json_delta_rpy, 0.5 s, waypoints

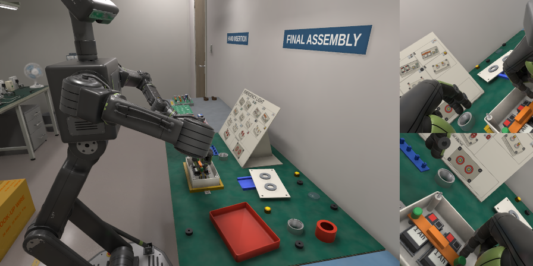R 405 -11 47, 0 0 -100, 97 25 0, 2, tips 15 34 124, 16 58 125, 7 44 67, -10 40 59, -21 40 54. L 391 136 119, 30 -27 -92, -87 33 -38, 61, tips 15 -9 125, 23 -85 126, 6 -84 125, -10 -40 66, -22 -39 60. Base. Camera 234 -902 564, 17 91 -37, 98 -19 -1

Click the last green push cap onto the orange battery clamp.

{"right": {"position": {"x": 0.1, "y": -0.2, "z": -1.2}, "grip": 0.08, "thumb": {"thumb_x": -0.2, "thumb_y": -4.8, "thumb_z": 0.0}, "index": {"index_x": -0.5, "index_y": 4.8, "index_z": 0.0}, "ring": {"ring_x": 0.0, "ring_y": 0.2, "ring_z": 0.3}, "little": {"little_x": -0.1, "little_y": 0.2, "little_z": 0.4}}, "left": {"position": {"x": -0.1, "y": 0.0, "z": 0.0}, "rotation": {"roll": 0.0, "pitch": 0.0, "yaw": 0.1}, "thumb": {"thumb_x": 0.1, "thumb_y": 0.2, "thumb_z": 0.0}, "index": {"index_x": 0.0, "index_y": -0.4, "index_z": -0.8}, "middle": {"middle_x": 0.0, "middle_y": -0.1, "middle_z": 0.0}, "ring": {"ring_x": 0.0, "ring_y": 0.0, "ring_z": 0.1}, "little": {"little_x": 0.2, "little_y": 0.2, "little_z": -0.1}}, "base": {"forward": -0.2, "left": 0.0, "turn_left": 0.0}}
